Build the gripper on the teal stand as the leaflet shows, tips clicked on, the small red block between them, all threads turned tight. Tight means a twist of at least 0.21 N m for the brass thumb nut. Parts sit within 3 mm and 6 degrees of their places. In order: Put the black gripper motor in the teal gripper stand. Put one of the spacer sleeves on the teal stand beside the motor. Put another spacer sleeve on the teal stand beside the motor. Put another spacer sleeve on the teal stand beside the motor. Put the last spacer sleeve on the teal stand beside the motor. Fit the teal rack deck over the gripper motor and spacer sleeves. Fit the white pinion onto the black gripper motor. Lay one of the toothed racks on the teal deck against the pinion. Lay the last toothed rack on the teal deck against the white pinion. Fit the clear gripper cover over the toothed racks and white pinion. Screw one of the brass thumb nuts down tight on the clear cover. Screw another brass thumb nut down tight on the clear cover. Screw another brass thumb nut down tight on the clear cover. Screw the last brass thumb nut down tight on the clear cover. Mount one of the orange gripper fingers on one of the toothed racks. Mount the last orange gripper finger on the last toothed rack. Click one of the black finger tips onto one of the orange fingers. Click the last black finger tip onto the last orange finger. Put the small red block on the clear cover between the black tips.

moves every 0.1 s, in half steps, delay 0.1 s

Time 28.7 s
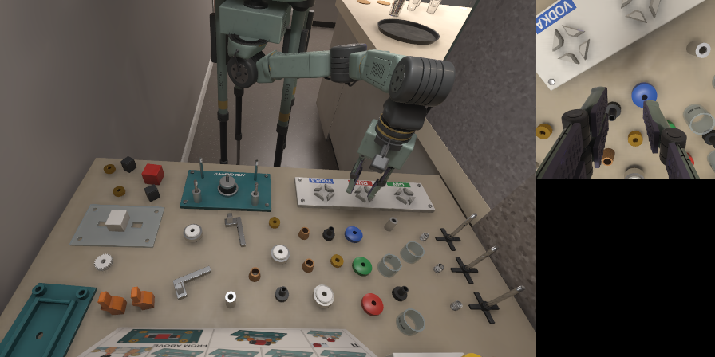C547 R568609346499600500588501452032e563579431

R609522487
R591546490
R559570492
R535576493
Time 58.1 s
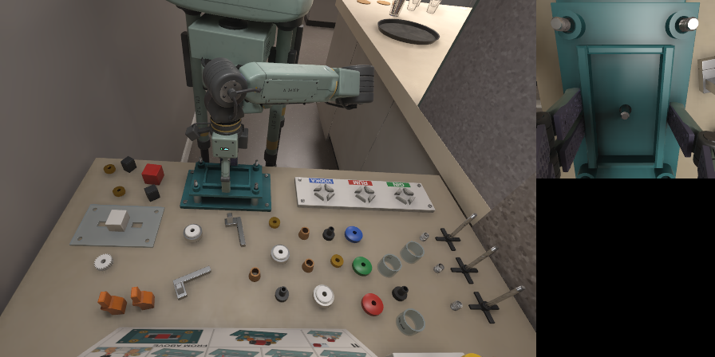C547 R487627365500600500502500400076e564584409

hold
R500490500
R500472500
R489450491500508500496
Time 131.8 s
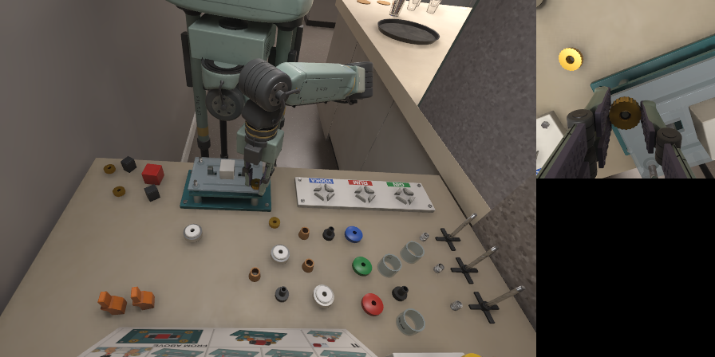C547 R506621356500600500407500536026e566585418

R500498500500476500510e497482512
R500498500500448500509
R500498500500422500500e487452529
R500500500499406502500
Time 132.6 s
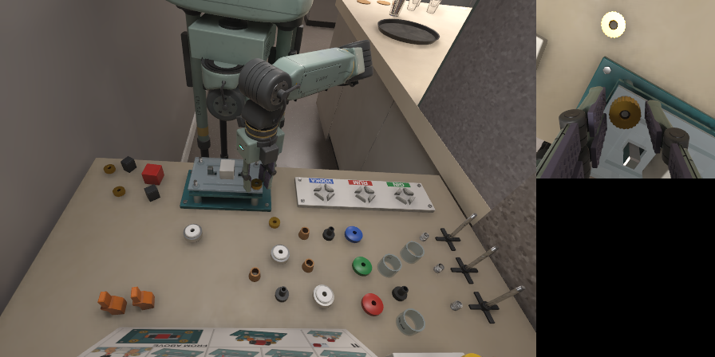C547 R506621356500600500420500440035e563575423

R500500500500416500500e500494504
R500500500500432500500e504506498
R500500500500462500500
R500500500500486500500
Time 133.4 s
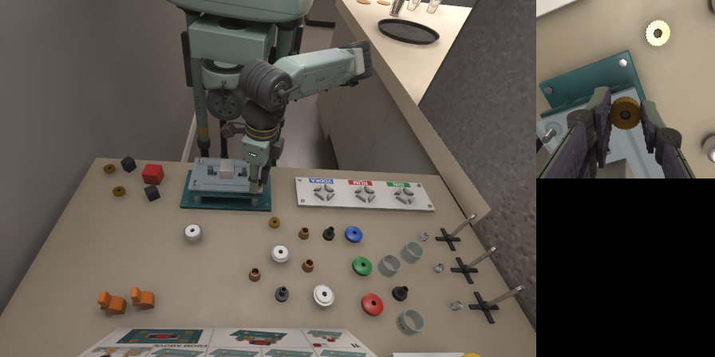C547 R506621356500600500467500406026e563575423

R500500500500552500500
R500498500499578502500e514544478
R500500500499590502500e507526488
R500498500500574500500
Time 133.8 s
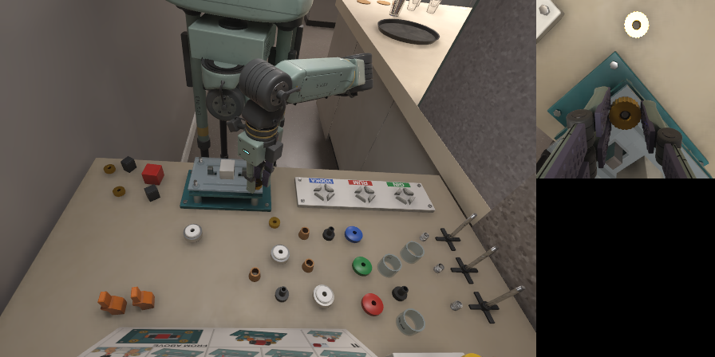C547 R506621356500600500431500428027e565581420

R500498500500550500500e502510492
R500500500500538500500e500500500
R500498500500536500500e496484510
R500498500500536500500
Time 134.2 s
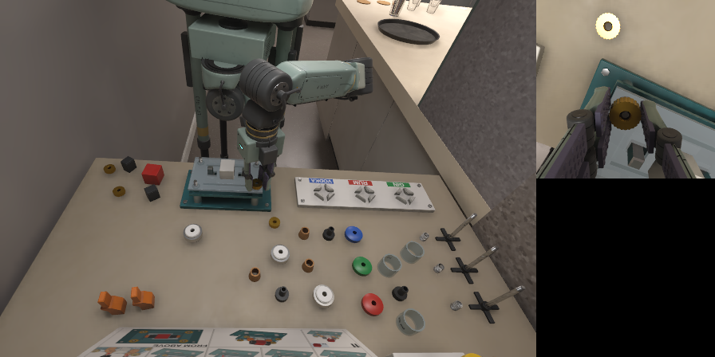C547 R506621356500600500409500458027e566583419

R500498500500540500500e501504498
R500498500500562500500e500500500
R500500500500584500500e501498503
R500500500500584500500e500498500
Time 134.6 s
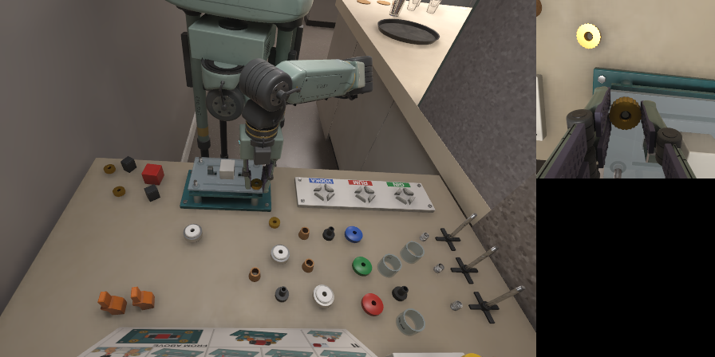C547 R506621356500600500400500496027e566582420

R500500500500568500500
R500500500498540499500
hold
R500500500500502500500
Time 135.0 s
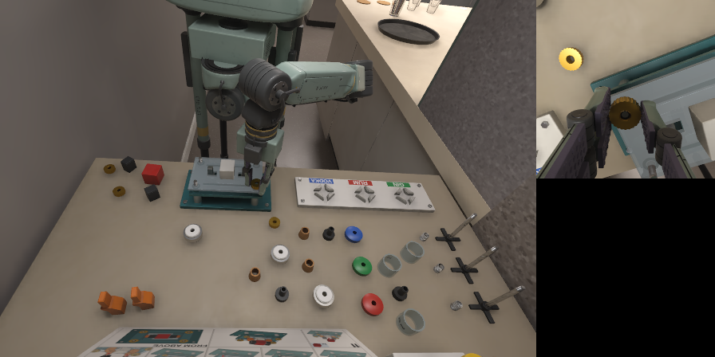C547 R506621356500600500407500536027e566584418

hold
R500500500500496500510
R500498500500476500509
R500498500500450500500e492466521
R500500500500424500500
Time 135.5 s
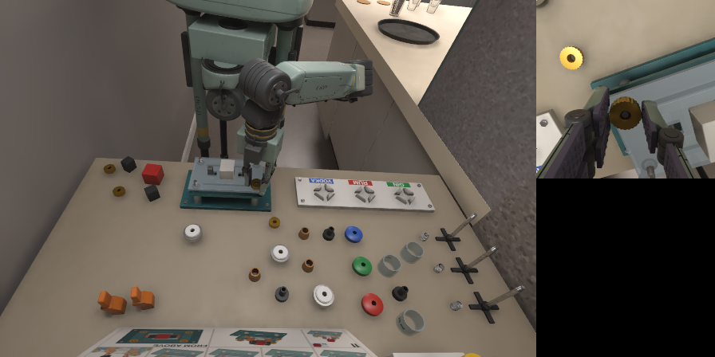C547 R506621356500600500404500529032e566583419

R500500500500404500500
R500500500499398502500e490472520
R500500500499396502500e500500504
R500500500499398502500e501502503
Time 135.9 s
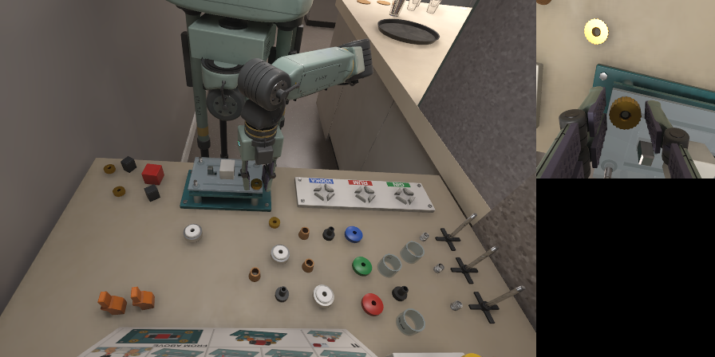C547 R506621356501600500406500466035e563574424

R500500500500398500486e499496502
R502500501500412500500e501502498
R500500500500434500500e503510495
R500500500500462500500
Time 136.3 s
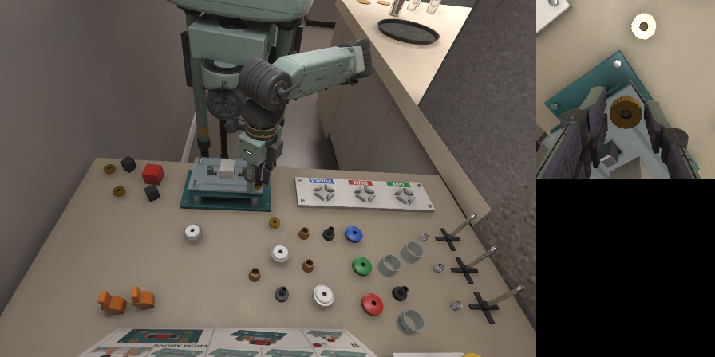C547 R506621356500600500451500413032e563575424

hold
hold
R500498500500500500493
R500498500500500500504
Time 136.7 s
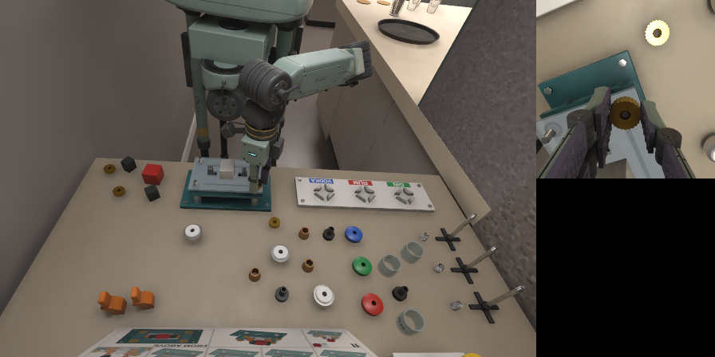C547 R506621356500600500467500406026e563575424

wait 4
R502496501
hold
hold
R501496503500526500500
R501496503500554500500
R499496502500580500500
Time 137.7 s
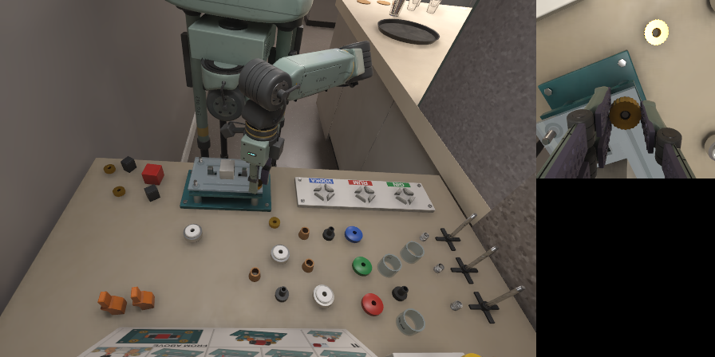C547 R506621356500600500461500408027e564577423

R502498501500596500500e508526484
R501498503502602501500e498498496
R501498503500600500500e498498499
R502498501501578498500e499494502
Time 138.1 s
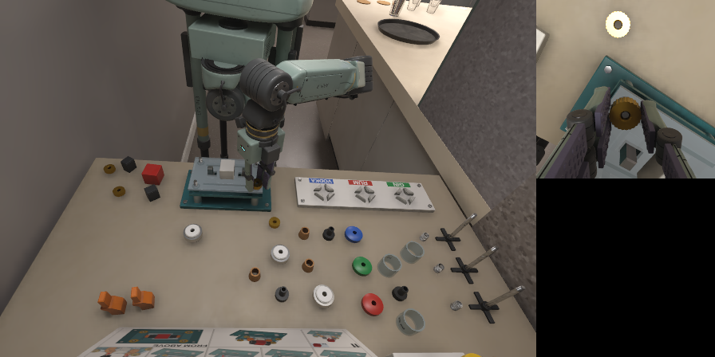C547 R506621356500600500413499450027e566582420

R502498501501550498500e496486507
R502498501500536500500
R502498501500534500500
R502498501500534500500e504514490
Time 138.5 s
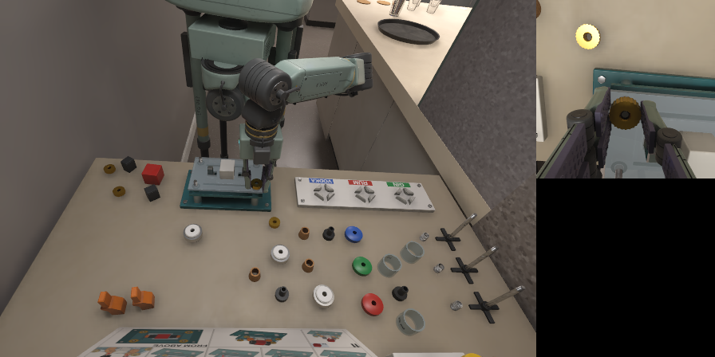C547 R506621356500600500400500492027e565582420

R501498503500536500500e501508494
R502498501500546500500e498492503
R500498500500554500500e498496499
R502496501501536498500
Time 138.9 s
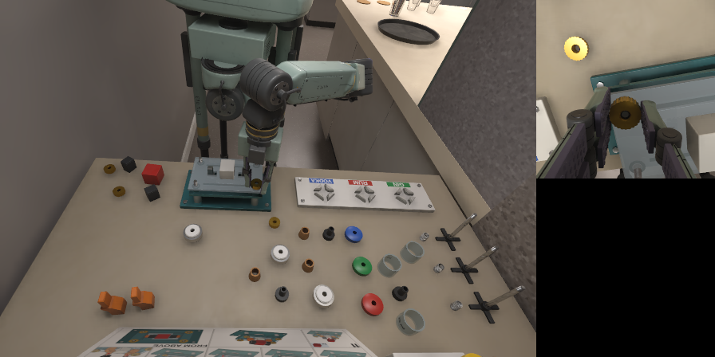C547 R506621356499600500402499521027e566583419

hold
R502498501500502500500
hold
R502498501500496500510
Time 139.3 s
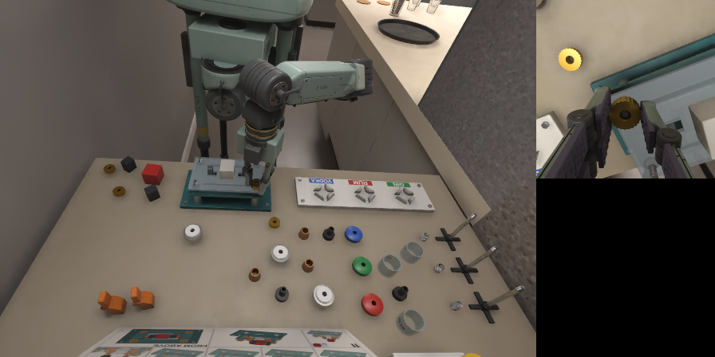C547 R506621356500600500407500536026e566584419

R502498501500474500509
R502498501500448500500
R500498500500422500500e485450528
R498500499500404500500e485458521
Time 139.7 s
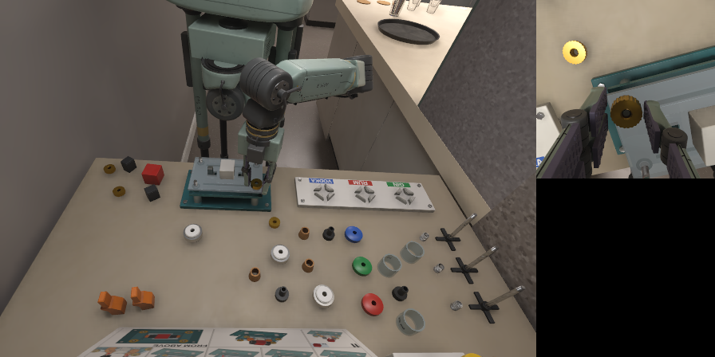C547 R506621356500600500402500518035e565581421

R500498500500398500500e490472517
R500500500500398500500e497492505
R500500500500398500500e501504498
R500500500500398500486e503504499
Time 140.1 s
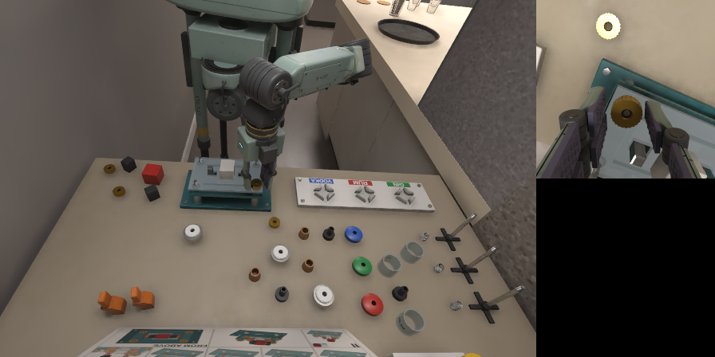C547 R506621356500600500414500449035e563574424

R500500500500416500500e505510496
R500500500500432500500
R500500500500462500500
R502500501500486500500
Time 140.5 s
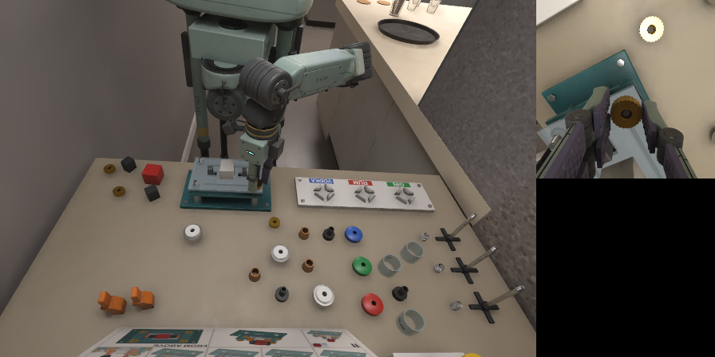C547 R506621356500600500461500408027e563575424

hold
R501500503500500500493
R501500503500502500504
hold
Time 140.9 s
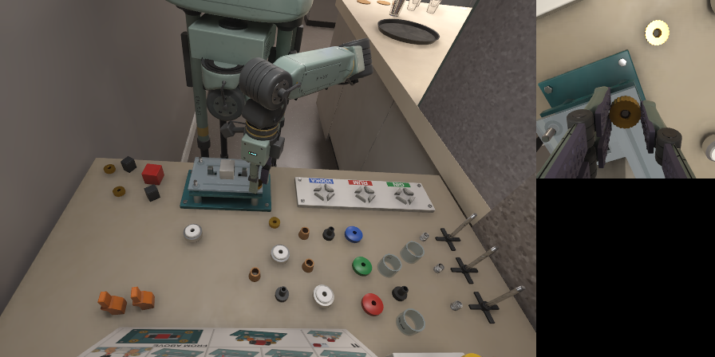C547 R506621356500600500467500405026e563574424

hold
R502500501501526498500
R502500501501554498500
R500500500500580500500
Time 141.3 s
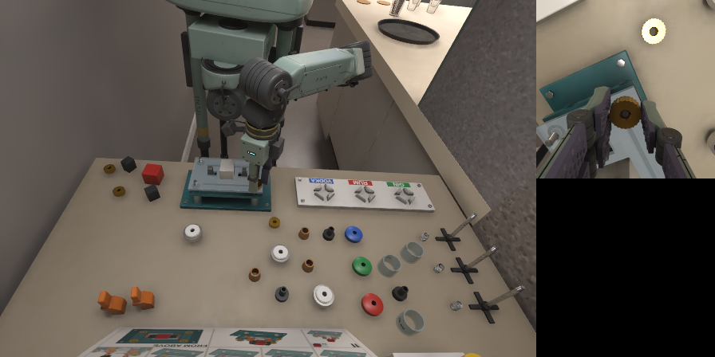C547 R506621356500600500456500410027e563576424

R500500500500594500500e510530483
R502500501500602500500e504516490
R502500501501604498500e500504496
R500500500501604498500e499494502
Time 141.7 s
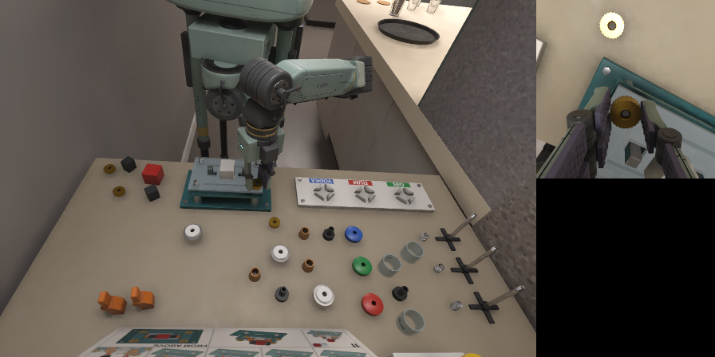C547 R506621356500600500409500458027e566582420

R502500501500602500500e502508497
R502500501500584500500e506522490
R500500500500566500500e502502501
R500500500501540498500
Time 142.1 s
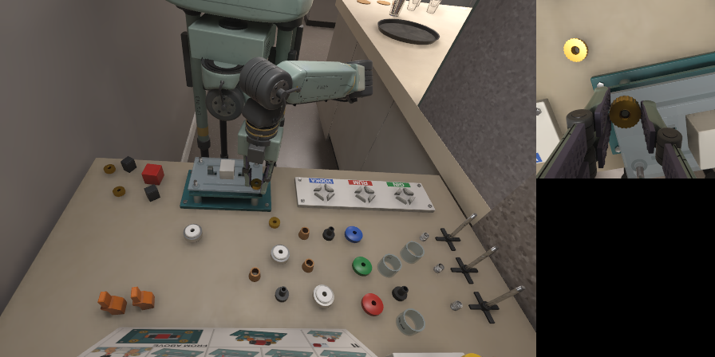C547 R506621356500600500403500524027e566584419

hold
R502500501500502500500
hold
R500500500500496500510
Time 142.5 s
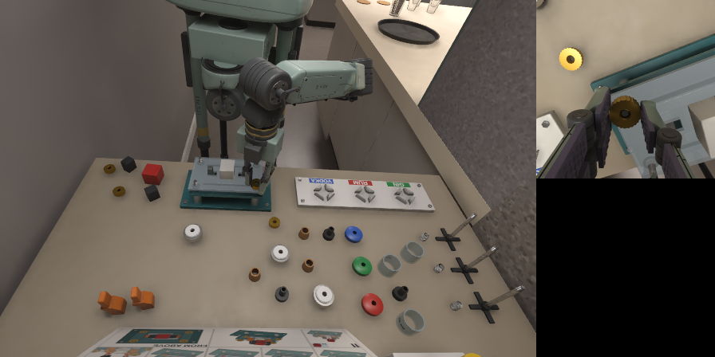C547 R506621356500600500407500535026e566583419

R500500500500474500509e494478513
R500500500500448500500
R500500500500422500500
R501500498500406500500e487464520
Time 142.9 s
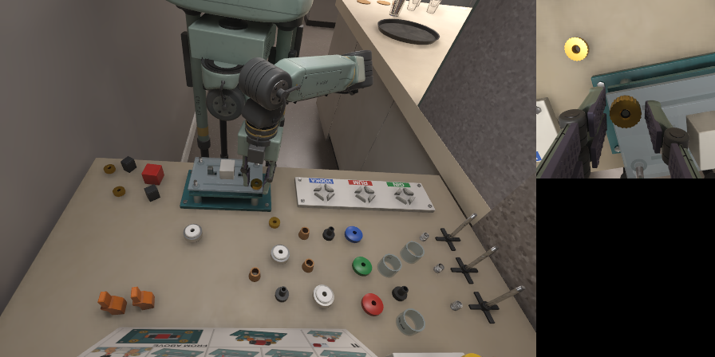C547 R506621356500600500401500510036e565580421

R501500498500398500500e493480512
R500500500499398502500e499496506
R500500500500396500500e504508498
R500500500500398500486e501498503
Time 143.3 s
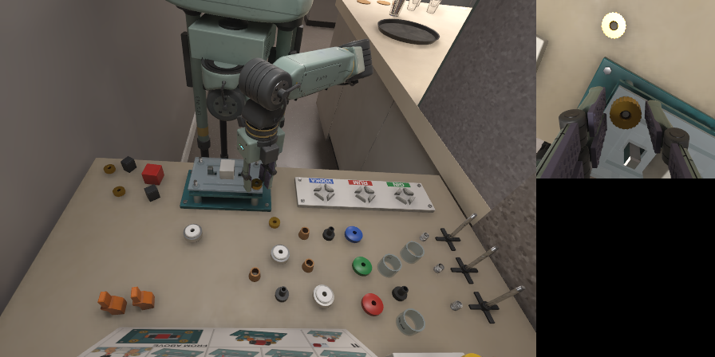C547 R506621356500600500420500440036e563575424

R500500500500414500500e501502498
R499498502500432500500
R500500500500462500500
hold
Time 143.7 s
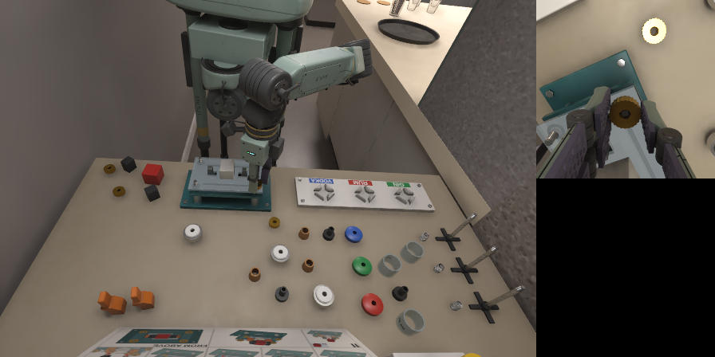C547 R506621356500600500465500406027e563574424

R502500501500498500500
R502500501500500500493
R502500501500500500504
hold
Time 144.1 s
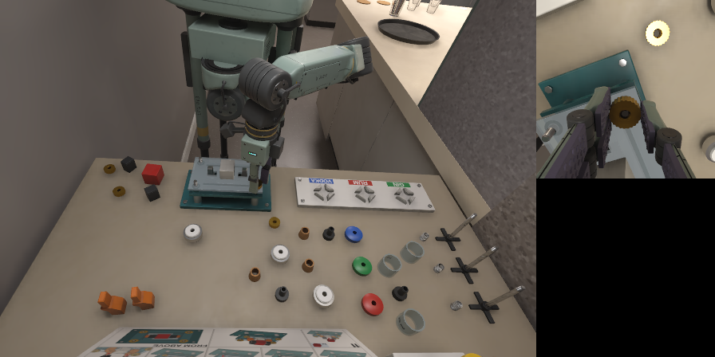C547 R506621356500600500468500405026e563574424

hold
R500500500500526500500
R500500500500554500500
R500500500500580500500
R500500500500594500500e513538480
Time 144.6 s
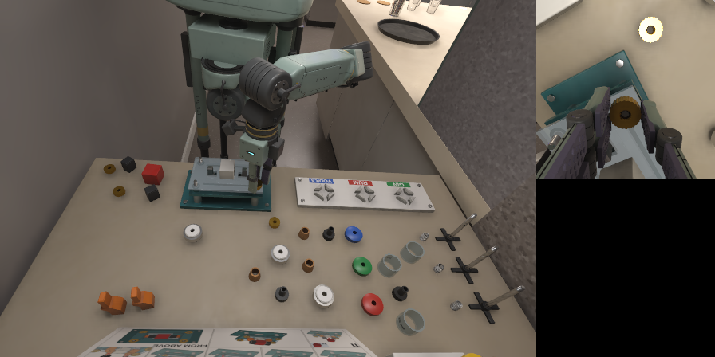C547 R506621356500600500451500413027e564577423

R500500500500604500500e506520490
R502500501500598500500e501500503
R500500500500578500500
R500500500500552500500e503510495
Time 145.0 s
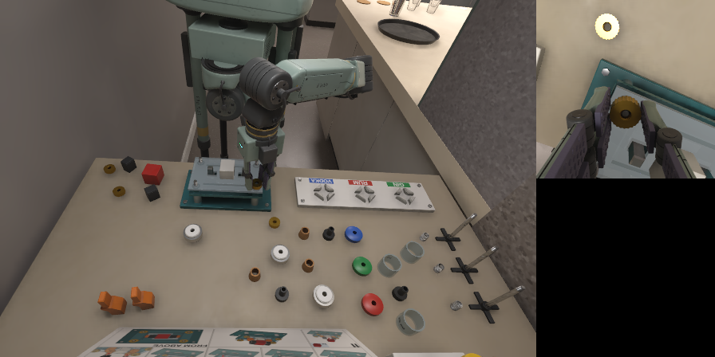C547 R506621356500600500406500465027e565582420

R500500500500538500500e499496502
R500500500500536500500e498488508
R500500500500534500500
R500500500500536500500e503510495
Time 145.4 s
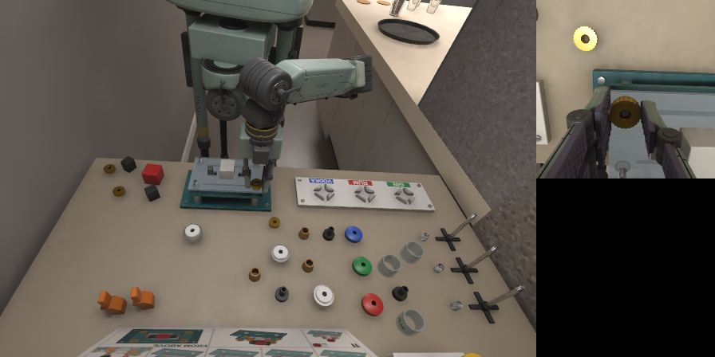C547 R506621356500600500400500498027e565582420

R500500500500546500500
R500500500500552500500
R500500500500536500500
hold
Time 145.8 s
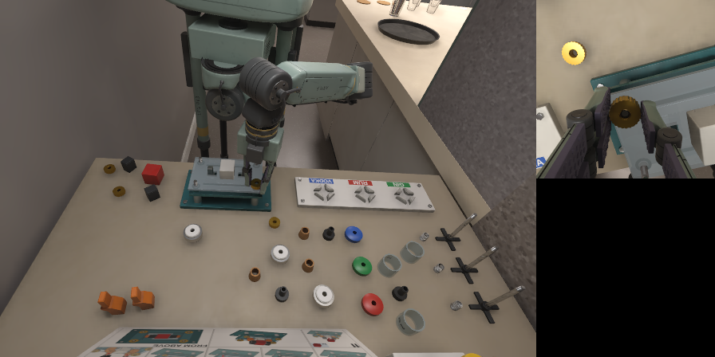C547 R506621356500600500404500529027e566586417

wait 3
R500502500
hold
hold
R500502500500474500510
R500502500500446500509e494466522
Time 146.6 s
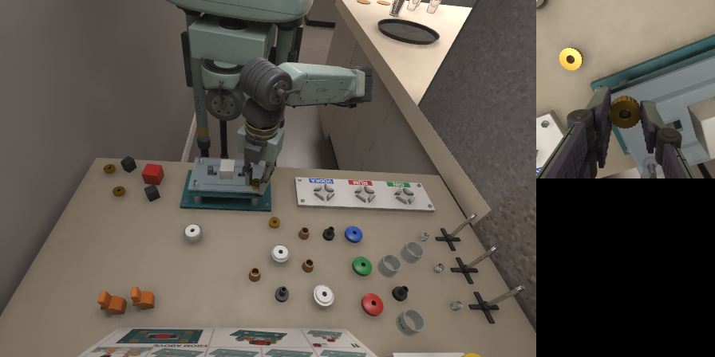C547 R506621356500600500406500535026e567587416

R500502500500422500500
R500500500500406500500
R500500500500398500500
R501498498500398500500e488468519
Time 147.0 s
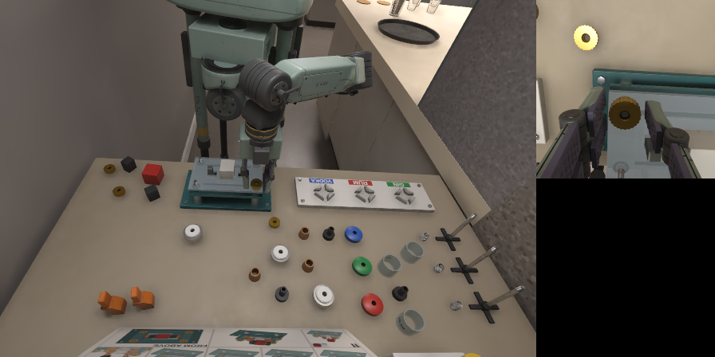C547 R505621356500600500400500492036e565579422

R500498500500396500500e499494506
R500500500500398500486e502504501
R500500500500414500500e500496504
R500500500500434500500e504508498
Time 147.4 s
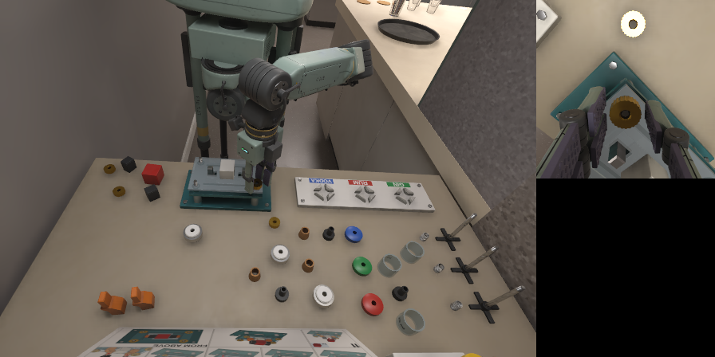C547 R506621356500600500440500420035e563575424

R500500500500462500500
Re505510496
R500500500500498500500
R500500500500500500493
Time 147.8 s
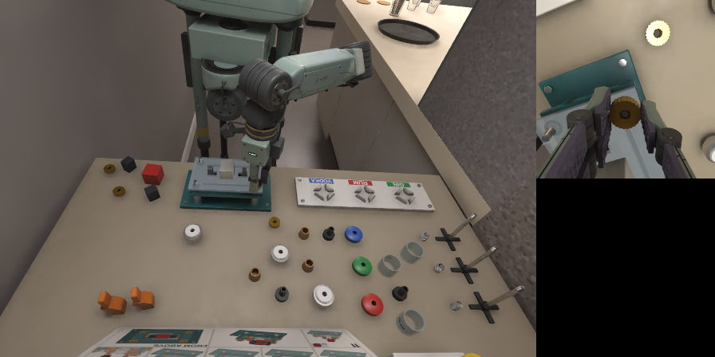C547 R506621356500600500468500405027e563576423

R500500500500500500504
hold
hold
R500500500500500500490
hold
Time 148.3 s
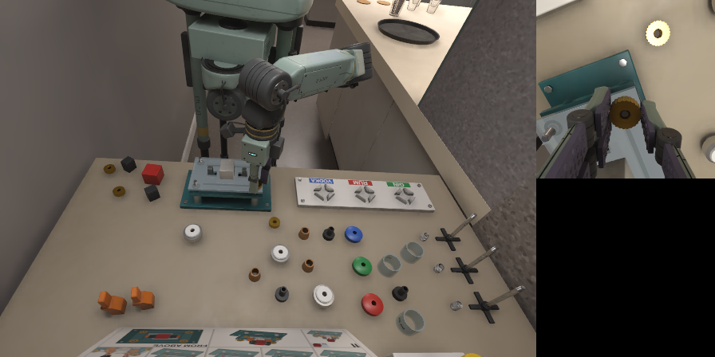C547 R506621356500600500468500405026e564576423

R500500500500502500500
R500500500500504500500
R500500500500508500500
R502500501500512500500
